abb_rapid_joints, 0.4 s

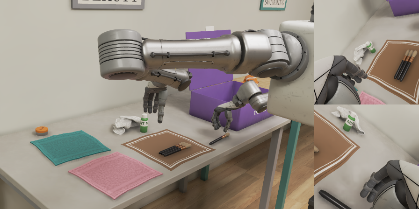R joints 22 59 -65 125 7 -65 76, 502 -242 64, 0 0 -100, 100 8 0, 27, tips 15 29 134, 25 72 135, 7 72 135, -11 73 131. L joints 56 80 -80 144 36 -54 65, 482 218 233, -5 2 -100, -87 48 5, 104, tips 9 10 133, 25 -112 135, 7 -113 135, -11 -113 131. Torso joints 826. Base. Camera -357 1099 667, 66 -69 -31, -71 -71 7
T_ROB_R: MoveAbsJ [22.4,59.4,-64.7,125.1,7.0,-64.8,76.5], vmax, fine, tool0;
T_ROB_R: g_MoveTo 27.3;
T_ROB_R: Set_thumb [15.0,28.8,134.4];
T_ROB_R: Set_index [24.7,72.3,135.5];
T_ROB_R: Set_middle [6.7,72.3,135.5];
T_ROB_R: Set_ring [-11.5,72.8,131.0];
T_ROB_L: MoveAbsJ [56.4,80.2,-80.3,144.1,35.7,-54.4,65.3], vmax, fine, tool0;
T_ROB_L: g_MoveTo 103.7;
T_ROB_L: Set_thumb [8.8,9.9,133.1];
T_ROB_L: Set_index [24.9,-112.5,134.8];
T_ROB_L: Set_middle [6.5,-112.6,135.3];
T_ROB_L: Set_ring [-11.4,-113.3,131.3];
Set_torso [825.9];
Set_base [0.0,0.0,0.0];

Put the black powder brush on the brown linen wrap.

T_ROB_R: MoveAbsJ [20.7,57.0,-66.3,119.6,3.1,-60.8,77.5], vmax, fine, tool0;
T_ROB_R: g_MoveTo 27.6;
T_ROB_R: Set_thumb [15.4,29.4,134.5];
T_ROB_R: Set_index [24.7,72.4,135.5];
T_ROB_R: Set_middle [6.7,72.4,135.5];
T_ROB_R: Set_ring [-11.5,72.9,130.8];
T_ROB_L: MoveAbsJ [56.4,80.2,-80.3,144.1,35.8,-54.4,65.3], vmax, fine, tool0;
Set_base [0.0,0.1,0.0];
